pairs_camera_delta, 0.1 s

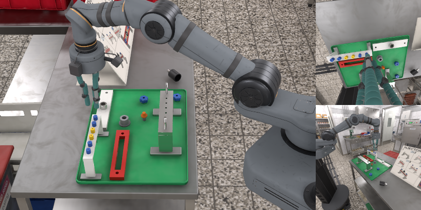R -200 -12 1483, 2 77 64, -55 -53 65, 22. Camera 1090, -3 -77 -63

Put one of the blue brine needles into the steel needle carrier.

position x=+0 y=+12 z=+8
